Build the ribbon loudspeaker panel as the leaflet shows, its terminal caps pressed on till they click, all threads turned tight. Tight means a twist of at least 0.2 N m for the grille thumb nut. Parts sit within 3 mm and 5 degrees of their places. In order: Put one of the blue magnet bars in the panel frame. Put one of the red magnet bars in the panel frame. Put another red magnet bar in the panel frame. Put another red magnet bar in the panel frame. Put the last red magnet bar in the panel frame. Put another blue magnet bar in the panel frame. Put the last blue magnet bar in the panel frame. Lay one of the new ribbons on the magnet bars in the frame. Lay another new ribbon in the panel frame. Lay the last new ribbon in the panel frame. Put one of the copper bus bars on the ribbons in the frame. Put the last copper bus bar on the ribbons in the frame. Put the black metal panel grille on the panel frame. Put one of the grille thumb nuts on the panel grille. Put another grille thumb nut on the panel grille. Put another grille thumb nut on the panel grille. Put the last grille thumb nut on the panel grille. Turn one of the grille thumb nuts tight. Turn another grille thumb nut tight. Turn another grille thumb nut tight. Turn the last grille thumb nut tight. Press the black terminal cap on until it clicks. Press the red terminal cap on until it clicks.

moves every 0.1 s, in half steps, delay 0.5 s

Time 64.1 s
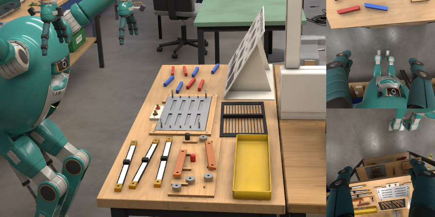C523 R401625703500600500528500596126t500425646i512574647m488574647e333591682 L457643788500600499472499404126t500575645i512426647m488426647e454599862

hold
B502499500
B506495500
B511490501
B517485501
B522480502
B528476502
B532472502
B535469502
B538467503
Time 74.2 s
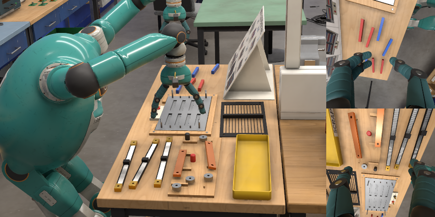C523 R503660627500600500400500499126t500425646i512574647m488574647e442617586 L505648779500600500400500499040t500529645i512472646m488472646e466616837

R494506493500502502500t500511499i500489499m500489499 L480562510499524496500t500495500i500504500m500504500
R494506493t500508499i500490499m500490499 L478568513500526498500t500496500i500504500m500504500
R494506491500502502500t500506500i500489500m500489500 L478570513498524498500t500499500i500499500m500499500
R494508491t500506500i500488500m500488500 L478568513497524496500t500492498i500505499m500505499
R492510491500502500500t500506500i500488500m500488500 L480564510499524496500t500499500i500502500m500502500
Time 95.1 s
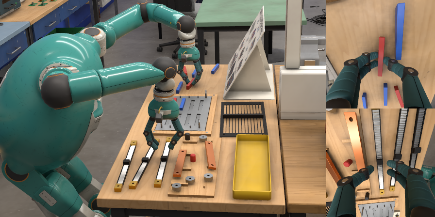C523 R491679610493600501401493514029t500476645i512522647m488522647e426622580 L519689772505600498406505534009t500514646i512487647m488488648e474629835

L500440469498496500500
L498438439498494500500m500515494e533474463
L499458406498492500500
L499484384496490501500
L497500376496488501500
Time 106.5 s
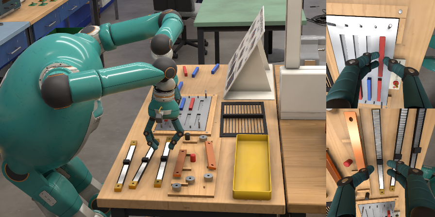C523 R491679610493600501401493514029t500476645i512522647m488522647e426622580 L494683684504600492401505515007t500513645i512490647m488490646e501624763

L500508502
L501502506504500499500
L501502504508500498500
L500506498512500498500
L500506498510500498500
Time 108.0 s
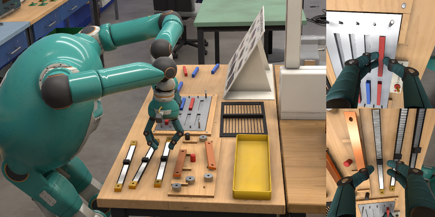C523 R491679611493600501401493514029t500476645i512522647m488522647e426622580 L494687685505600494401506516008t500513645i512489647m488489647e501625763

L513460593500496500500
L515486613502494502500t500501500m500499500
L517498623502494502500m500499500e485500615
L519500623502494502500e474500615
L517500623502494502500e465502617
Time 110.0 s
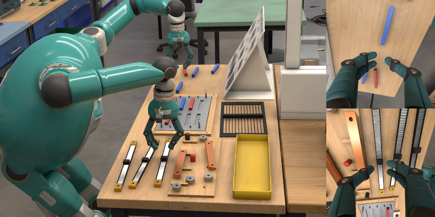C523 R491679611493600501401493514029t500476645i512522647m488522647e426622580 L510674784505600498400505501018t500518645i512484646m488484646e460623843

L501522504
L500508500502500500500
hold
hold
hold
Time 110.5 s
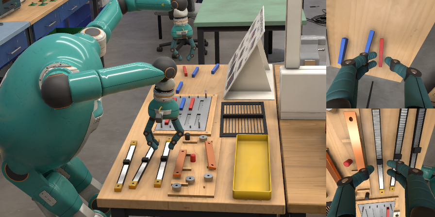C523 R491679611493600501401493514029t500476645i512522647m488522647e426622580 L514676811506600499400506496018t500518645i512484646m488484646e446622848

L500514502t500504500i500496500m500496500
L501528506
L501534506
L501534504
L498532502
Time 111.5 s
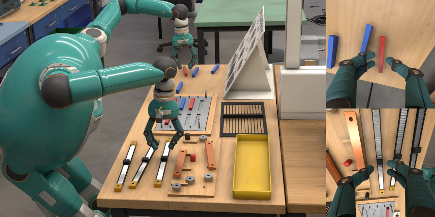C523 R491679611493600501401493514029t500476645i512522647m488522647e426622580 L515686813506600500400506496025t500522645i512480646m488480646e446623849

Lt500496500i500505500
Lm500505500
Lt500496500i500505500m500505500
Lt500496500i500505500m500505500
Li500505500m500505500
Lt500496500i500505500m500505500
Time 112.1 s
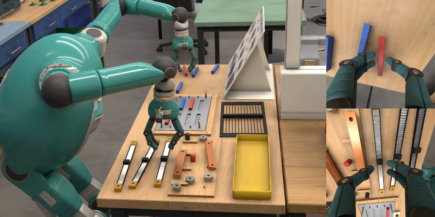C523 R491679610493600501401493514029t500476645i512522647m488522647e426622580 L515689813506600500400506496022t500521645i512481647m488481646e446623849

Lt500501500i500502500m500505500
L500498500t500497499i500503499m500503499
L500492500t500490495i500508496m500507496
L500476500t500483492i500512494m500511494
L501456496t500483492i500513494m500511494
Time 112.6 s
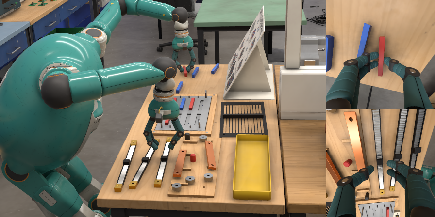C523 R491679610493600501401493514029t500476645i512522647m488522647e426622580 L515689813506600500400506496010t500515645i512488647m488488647e446623849

L501440473m500512495
L499438447500502500500
L499460416498504502500e543494483
L499484394498506502500
L499496382500506500500
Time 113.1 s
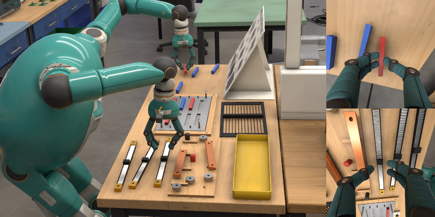C523 R491679611493600501401493514029t500476645i512522647m488522647e426622580 L515685813506600500400506496007t500514644i512490646m488490646e446623849

L498500380498504500500
L501500382498504500500
L499500382498506500500
L499500382496506499500e575496438
L499500382496506499500e573492428
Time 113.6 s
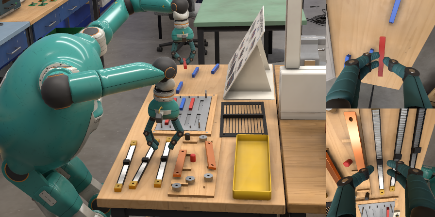C523 R491679610493600501401493514029t500476645i512522647m488522647e426622580 L514674793505600499400505499007t500514644i512490646m488490646e454622845

L499498384498506500500e570496425
L499500382498504500500e568500415
L501500382498504498500e563498406
L499500382498506498500e554496403
L499498382496506501500e546496397
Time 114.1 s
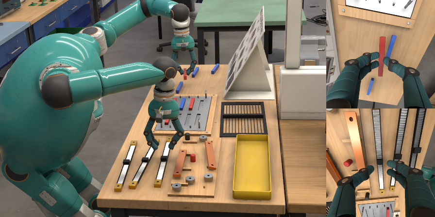C523 R491679611493600501401493514029t500476645i512522647m488522647e426622580 L513675760505600497400505504007t500514644i512490646m488490646e476623831

L499500382496506501500e539500398
L501498382498506498500e531500392
L500500380498506498500e523502391
L499500382498504498500e513498391
L497502384496504499500
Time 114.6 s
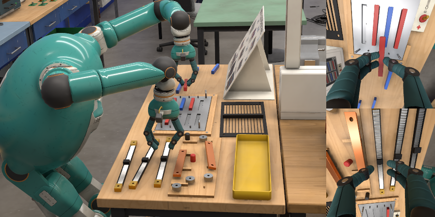C523 R491679611493600501401493514029t500476645i512522647m488522647e426622580 L512675728505600496401505509007t500514644i512490646m488490646e493622807

L498516398496506499500
L500532418
L501538455
L499534486
L500520500
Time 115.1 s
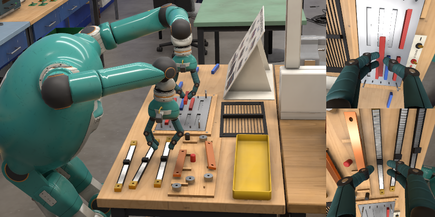C523 R491679610493600501401493514029t500476645i512522647m488522647e426622580 L511675695504600494401505513007t500514644i512490646m488490646e501621777

L500506502
hold
hold
hold
L502508502498502500500
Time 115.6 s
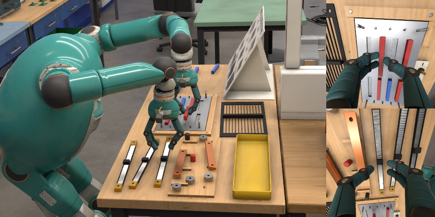C523 R491679610493600501401493514029t500476645i512522647m488522647e426622580 L511683681504600492401505515007t500514644i512490646m488490646e501626760

L502516502
L502518502498500500500
L500514502
L501508504502500500500
L501502504504500499500
L500502502508500498500
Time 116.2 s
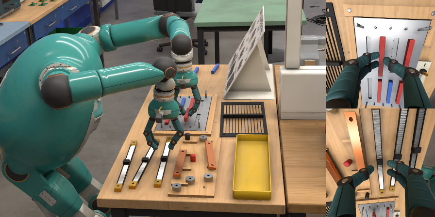C523 R491679610493600501401493514029t500476645i512522647m488522647e426622580 L511684681504600491401505516007t500514644i512490646m488490646e501627761

L500506498512500498500
hold
hold
L500502500
hold
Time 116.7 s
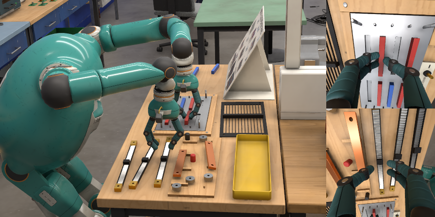C523 R491679610493600501401493514029t500476645i512522647m488522647e426622580 L511687682504600493401505516007t500514644i512490646m488490646e501629761

hold
Lt500492497i500506498m500506498
Lt500501500i500501500m500501500
Lt500502500i500499500m500499500
L500500500t500503500i500498499m500498499
L500484500
L499462504
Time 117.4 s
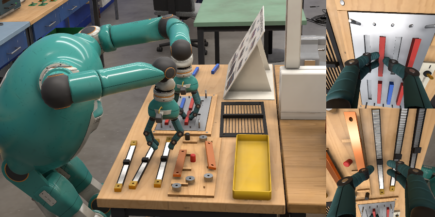C523 R491679610493600501401493514029t500476645i512522647m488522647e426622580 L511687682505600497401506516007t500513644i512490646m488490646e501628758

L499442525i500497500m500497500
L496438550t500500501i500497501m500496501
L494458583502502500500t500501501i500497501
L491484606e500486600
L491496616500502502500e494492611
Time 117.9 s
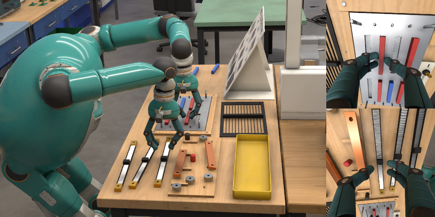C523 R491679610493600501401493514029t500476645i512522647m488522647e426622580 L511685682505600497401505516012t500516644i512487646m488487646e500628758

L491500616i500499500e485496617
L491500616500502502500
L491500616502502502500
L491498616502502502500
L491498616
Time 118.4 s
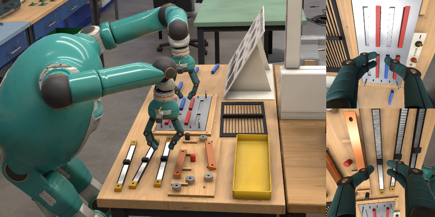C523 R491679610493600501401493514029t500476645i512522647m488522647e426622580 L510675702506600498402506518016t500517645i512484647m488484646e500621775

L491498616502502502500e441502604
L490500614e434498595
L491504606e431500583
L492512593502502502500e435502570
L495520556e461508540
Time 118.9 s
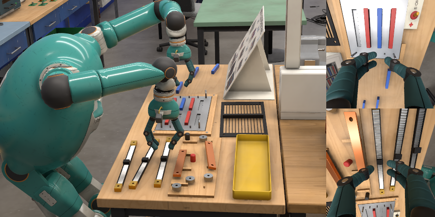C523 R491679610493600501401493514029t500476645i512522647m488522647e426622580 L508674733506600498402506519017t500517645i512483647m488484646e494621806

L498526521
L501518504
L500506500500500500500
hold
hold
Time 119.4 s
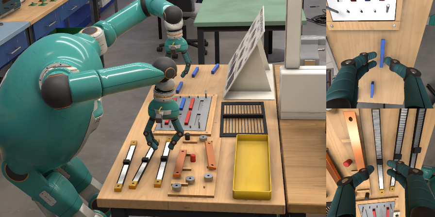C523 R491679611493600501401493514029t500476645i512522647m488522647e426622580 L507676761505600499402506521017t500517645i512483647m488484646e476622830

hold
L502514500t500504500i500496500m500496500
L504528501
L502536502
L500536502
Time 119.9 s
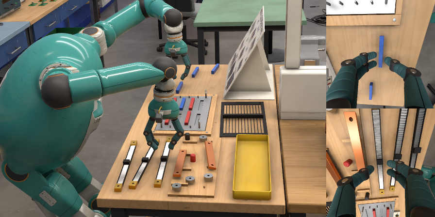C523 R491679611493600501401493514029t500476645i512522647m488522647e426622580 L506679762505600499402505521017t500517645i512483647m488484646e475623833

L500530500
L498522500
L500512500
hold
hold
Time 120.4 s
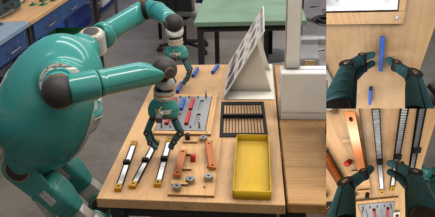C523 R491679611493600501401493514029t500476645i512522647m488522647e426622580 L507685763505600499402505521024t500521645i512480647m488480647e475625833

hold
L500500500500498500500t500496500i500505500m500505500
hold
Lt500496500i500505500m500505500
Lt500496500i500505500m500505500
Lt500496500i500505500m500505500
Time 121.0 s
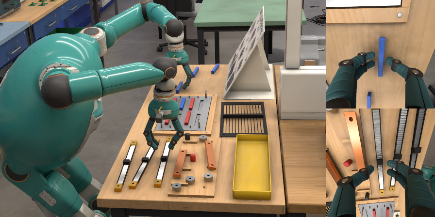C523 R491679610493600501401493514029t500476645i512522647m488522647e426622580 L507689763505600499402505521025t500521645i512479647m488480647e476627833

Lt500496500i500505500m500505500
Lt500501500i500505500m500505500
Lt500500501i500501500m500501500
L500498500t500493498i500505498m500505498
L500492500t500485494i500509496m500509496
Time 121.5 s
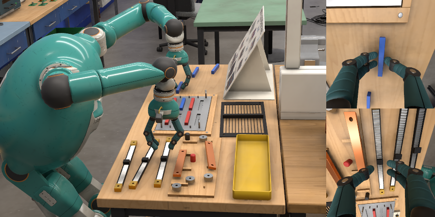C523 R491679610493600501401493514029t500476645i512522647m488522647e426622580 L507689763505600499402505520013t500516645i512486647m488486647e476627833

L500474500t500481491i500513494m500513494
L501456496i500513494m500513494
L509442476i500514494m500515494e514476481
L518438449498500500500e534474458
L529458421496498501500m500514494
L539484398
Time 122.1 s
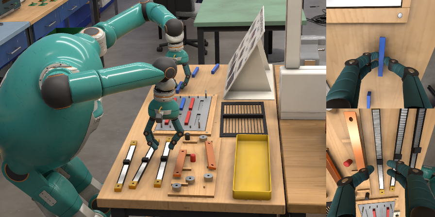C523 R491679611493600501401493514029t500476645i512522647m488522647e426622580 L507688763505600499402505520008t500514646i512489647m488489647e476627833

L543498389496498501500
L541500388496496499500e558500405
L541500388496496499500e549498400
L541502392496498499500e541504402
L536518405496498499500e532512414
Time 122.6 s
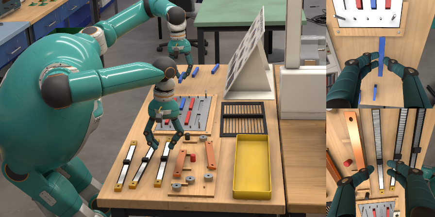C523 R491679611493600501401493514029t500476645i512522647m488522647e426622580 L510675752505600497402505520007t500513645i512490647m488490647e482622825

L528532425496498499500
L516540458
L505534487
L500520500
hold
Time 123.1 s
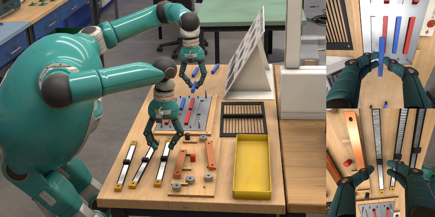C523 R491679610493600501401493514029t500476645i512522647m488522647e426621580 L521675722504600494402505517007t500513645i512490647m488490647e498623797

hold
hold
hold
L500508502
L502514502
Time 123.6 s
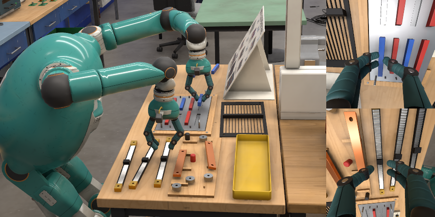C523 R491679611493600501401493514029t500476645i512522647m488522647e426621580 L525683711504600493401505516007t500513645i512490647m488490647e501628788

L502516502
L500514500
L498508502
L501502504502500500500
L500504502508498498500
L500506498512500498500
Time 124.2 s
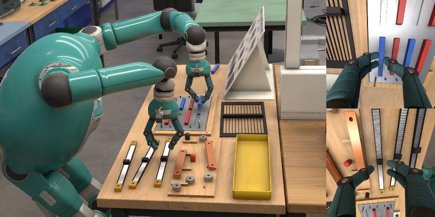C523 R491679610493600501401493514029t500476645i512522647m488522647e426621580 L525685712504600492401505516007t500513645i512490647m488490647e501629788

L500504498510500498500
hold
hold
Lt500487494i500511495m500511495
Lt500496499i500504499m500504499
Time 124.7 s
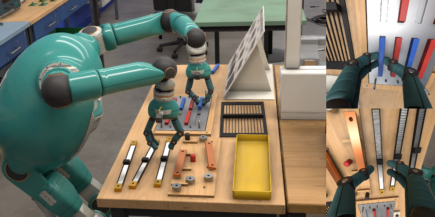C523 R491679611493600501401493514029t500476645i512522647m488522647e426621580 L525687712505600495401506516006t500513645i512490647m488490647e501629787

Lt500501500i500499500m500499500
L500502500t500502500i500498500m500498500
L500484502t500504500i500497499m500497499
L499462506t500504500
L501442524i500497500m500496500
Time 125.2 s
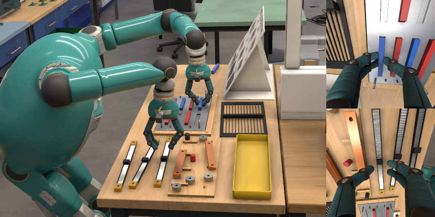C523 R491679611493600501401493514029t500476645i512522647m488522647e426621580 L525687712506600499401506516007t500513645i512489647m488489647e501629785

L500440551500502500500t500501500
L499460584i500498500m500498500
L497484607500504502500
L498496619500504502500e459496602
L498498619e452494597
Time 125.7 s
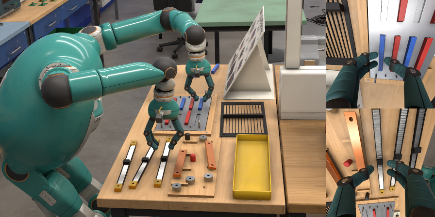C523 R491679610493600501401493514029t500476645i512522647m488522647e426621580 L525682713506600499401506516014t500517645i512486646m488486646e501627785

L497498617500504500500
L497498617
L498500619500504502500
L499500616
L499500616500502502500
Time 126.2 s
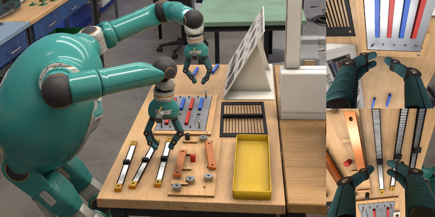C523 R491679611493600501401493514029t500476645i512522647m488522647e426621580 L525675739506600499402506518017t500518645i512483646m488483647e494623806

L498498619500504502500
L498498619e430490549
L499500615502504500500
L499504608
L499510594500502500500
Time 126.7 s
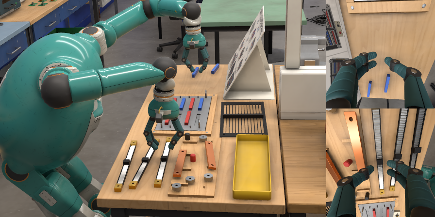C523 R491679610493600501401493514029t500476645i512522647m488522647e426621580 L525674771506600498402506521017t500518645i512483646m488483647e478624829

L500520559
L498526523
L499520504
hold
hold
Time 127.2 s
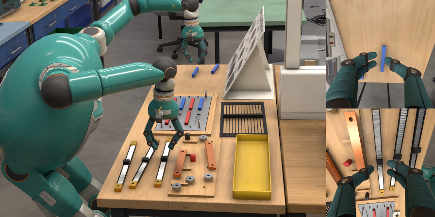C523 R491679610493600501401493514029t500476645i512522647m488522647e426622580 L525675802505600498403506525017t500518645i512483646m488483647e461623842

hold
hold
L502512502500502500500t500504500i500496500m500496500
L505526505
L505536505
L502536502
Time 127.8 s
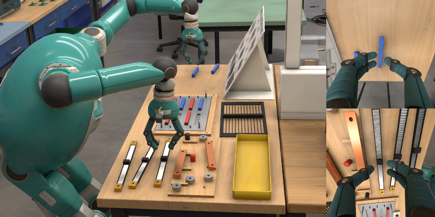C523 R491679610493600501401493514029t500476645i512522647m488522647e426622580 L525679807505600498403506525017t500518645i512483646m488483647e456624845

L500530500
L500524500
Lt500500501
L500504500
hold
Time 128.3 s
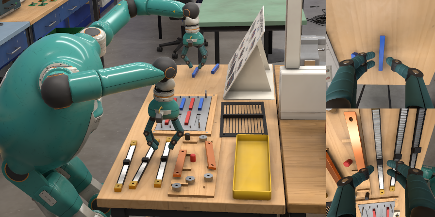C523 R491679611493600501401493514029t500476645i512522647m488522647e426622580 L526685808505600498404505526025t500521645i512480646m488480647e457625845

hold
Lt500495500i500504500m500504500
Lt500494500i500505500m500505500
Lt500494500m500505500
Lt500494500i500505500m500505500
Lt500494500i500505500m500505500
Lt500499499i500505500m500505500
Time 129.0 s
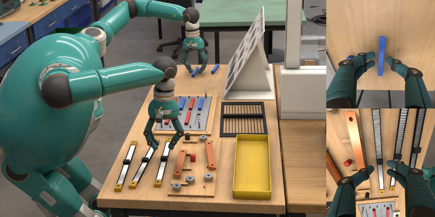C523 R491679610493600501401493514029t500476645i512522647m488522647e426622580 L526689808505600498404506526025t500521646i512479646m488479647e457626845

Li500502500m500502500
Lt500492497i500504498m500505498
L500498500t500484493i500508496m500509496
L500492500t500479490i500512494m500513494
L500472498t500482491i500513494
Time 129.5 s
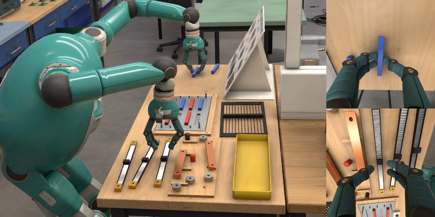C523 R491679610493600501401493514029t500476645i512522647m488522647e426622580 L526689808505600498404506526010t500513646i512486647m488486647e457626845

L499454494t500483492
L496440470
L492438438
L485460407498498500500
L481486386e545492472
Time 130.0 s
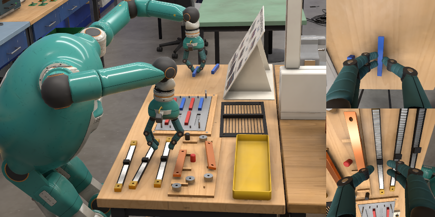C523 R491679611493600501401493514029t500476645i512522647m488522647e426622580 L526687808505600498404505526007t500511645i512487646m488488647e457626845

L479500378498496500500e554494465
L481500377e561496457
L479500378498498500500e567500448
L479498376498498500500e568500441
L479500378496496501500e567494429
